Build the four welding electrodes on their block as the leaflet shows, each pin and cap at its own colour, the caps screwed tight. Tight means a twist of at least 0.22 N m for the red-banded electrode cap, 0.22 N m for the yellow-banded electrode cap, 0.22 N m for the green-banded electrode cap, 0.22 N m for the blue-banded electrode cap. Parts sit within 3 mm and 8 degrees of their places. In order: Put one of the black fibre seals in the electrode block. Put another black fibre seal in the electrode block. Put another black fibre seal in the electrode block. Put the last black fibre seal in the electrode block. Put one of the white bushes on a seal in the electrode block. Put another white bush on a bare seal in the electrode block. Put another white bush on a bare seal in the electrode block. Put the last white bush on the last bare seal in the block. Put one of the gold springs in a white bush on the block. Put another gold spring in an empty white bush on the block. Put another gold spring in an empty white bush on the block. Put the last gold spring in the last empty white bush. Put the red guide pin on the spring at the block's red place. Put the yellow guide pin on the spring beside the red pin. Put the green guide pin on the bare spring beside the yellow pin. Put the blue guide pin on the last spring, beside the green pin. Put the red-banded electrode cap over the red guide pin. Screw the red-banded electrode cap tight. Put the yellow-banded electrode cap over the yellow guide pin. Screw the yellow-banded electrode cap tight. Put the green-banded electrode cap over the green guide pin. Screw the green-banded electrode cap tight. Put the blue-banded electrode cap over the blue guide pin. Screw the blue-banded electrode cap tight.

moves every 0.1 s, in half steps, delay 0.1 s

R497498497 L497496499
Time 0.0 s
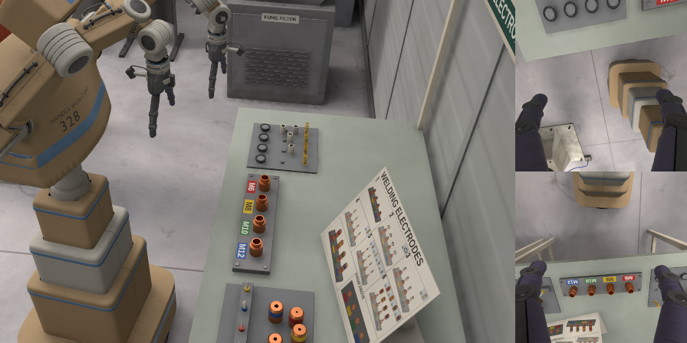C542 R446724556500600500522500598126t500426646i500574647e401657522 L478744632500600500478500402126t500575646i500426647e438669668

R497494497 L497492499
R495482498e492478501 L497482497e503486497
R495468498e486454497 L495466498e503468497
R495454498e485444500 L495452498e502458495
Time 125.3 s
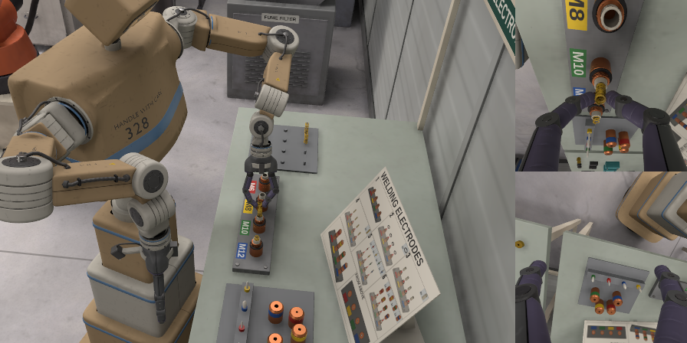C542 R461743430500600500488500599126t500426646i500574647e415653408 L514784536502594467600500506010t500513646i500486647e524698610

L500500489525500502500
L499500487527500502500
L499502487529500501500
L501502491527500502500
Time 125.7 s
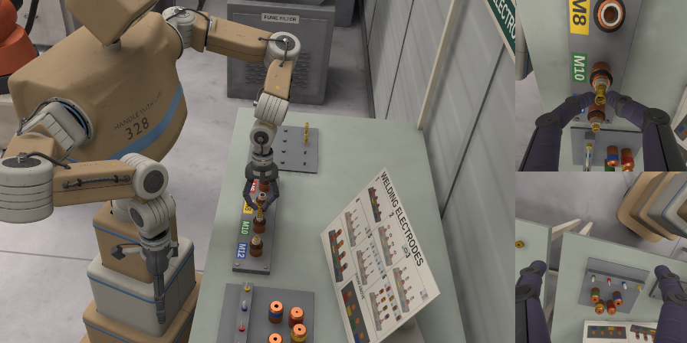C542 R461743430500600500488500599126t500426646i500574647e415653408 L514784534500599484600501506010t500513646i500486647e524695595

L499504494520500502500
L498504496513500501500
L498506501
L499508503
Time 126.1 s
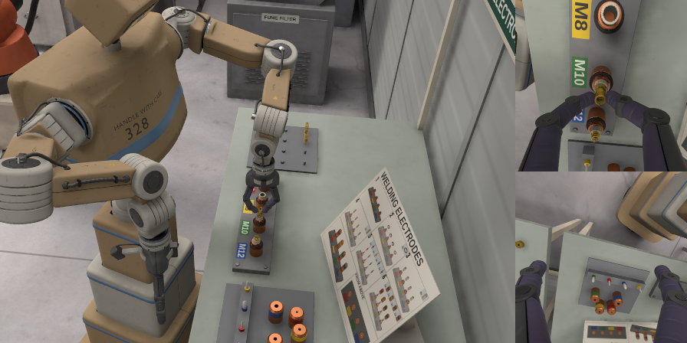C542 R461743429500600500488500599126t500426646i500574647e415653408 L514786532499600498600502506010t500513646i500486647e522694582

L499508503
L499508503
L499508503
L497508503
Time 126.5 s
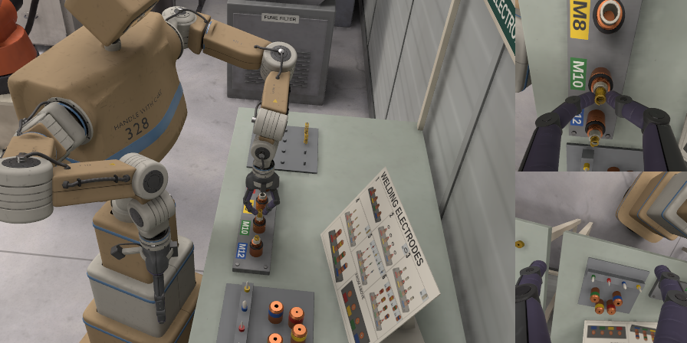C542 R461743430500600500488500599126t500426646i500574647e415653408 L514788532499600498600501506010t500513646i500486647e521695581

L497508503
L499504503
L499500503
hold
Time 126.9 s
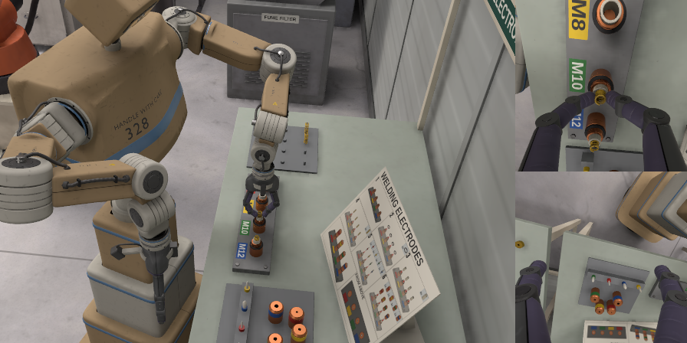C542 R461743429500600500488500599126t500426646i500574647e415653408 L514790532499600498600501506010t500513646i500486647e521696581

hold
L499498503t500498499i500504499
Lt500499500i500501500
Lt500502500i500498500
Lt500504500i500496500
Lt500506500i500494500
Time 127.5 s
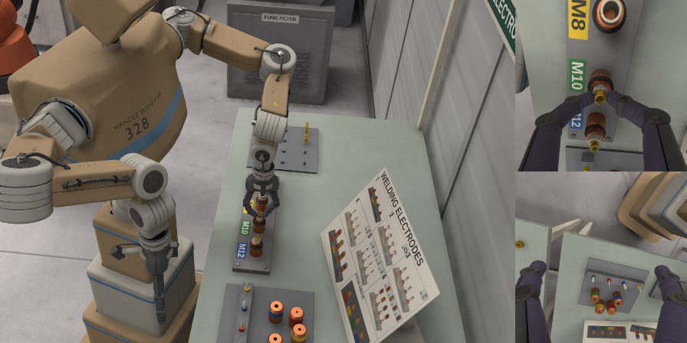C542 R461743429500600500488500599126t500426646i500574647e415653408 L514790532499600498600501506012t500514646i500485647e521696581

Li500496500
Lt500503500
hold
L499488503t500502500i500498500
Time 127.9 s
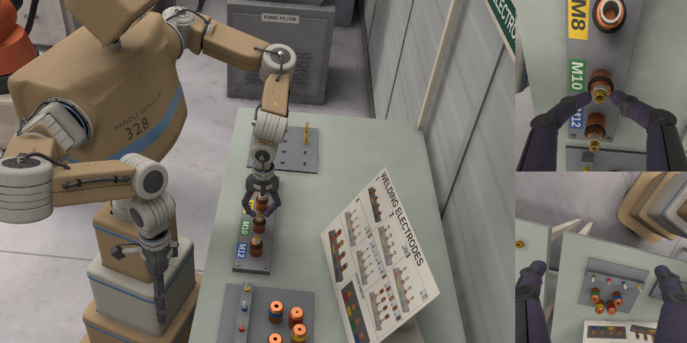C542 R461743429500600500488500599126t500426646i500574647e415653408 L514790532499600498600501506022t500520646i500481647e521696581

L499468503
L504454520
L517454554e518456547
L529466583e520450567
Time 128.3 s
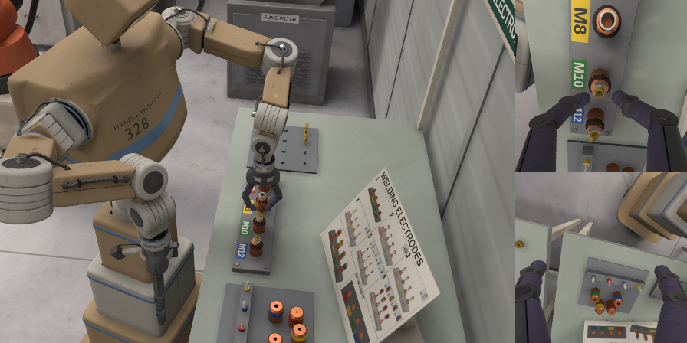C542 R461743429500600500488500599126t500426646i500574647e415653408 L514784534499600498600501506025t500521646i500479647e522693583

L536486598
L537502602
L538506603502500499500
L536506604
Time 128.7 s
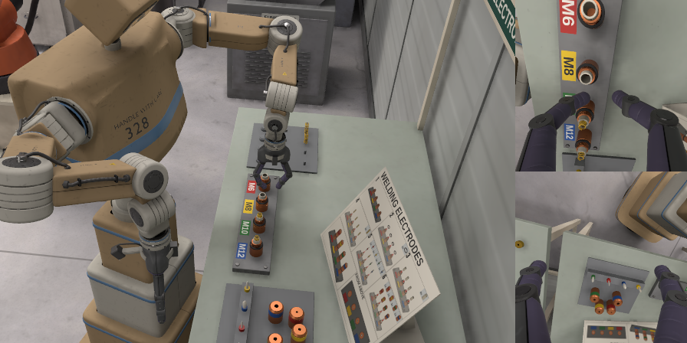C542 R461743430500600500488500599126t500426646i500574647e415652408 L522781553499600497600501506026t500521646i500479647e526686602

L535506602
L536508604503500501500
L537508602
L537506602
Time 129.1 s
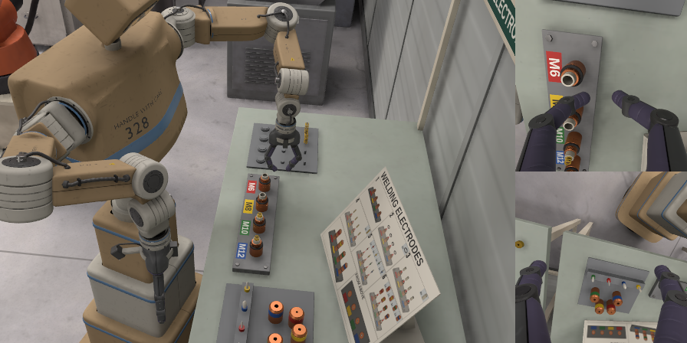C542 R461743430500600500488500599126t500426646i500574647e415653408 L530783575499600498600501506026t500521646i500479647e523686622

L536506604
L537506602501500497500
L537506602
L534506601502500499500
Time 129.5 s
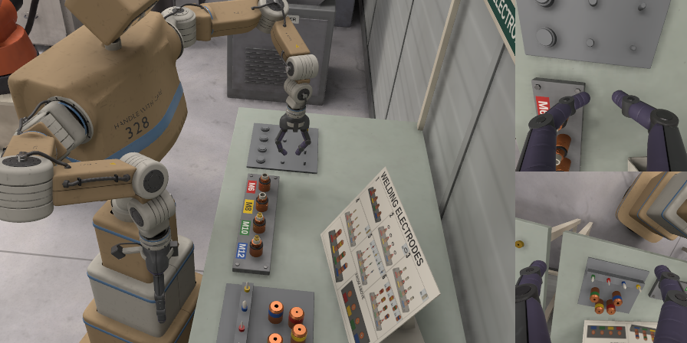C542 R461743430500600500488500599126t500426646i500574647e415653408 L540785600499600499600501506026t500521646i500479647e516686638

L534506601
L537506602
L536506600504500498500
L533506592
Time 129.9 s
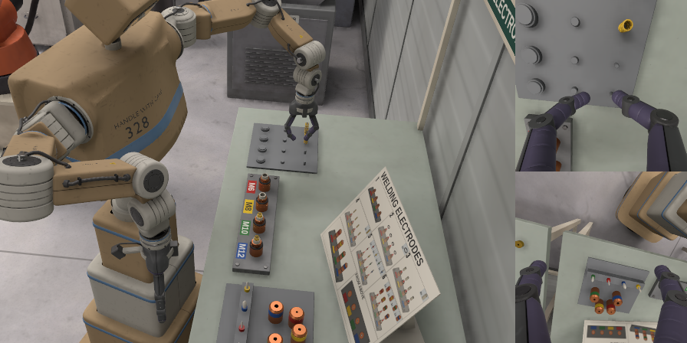C542 R461743430500600500488500599126t500426646i500574647e415653408 L547787620499600499600501506026t500521646i500479647e511686646

L528506580e501500497
L520504557501500497500
L514504538
L507506525
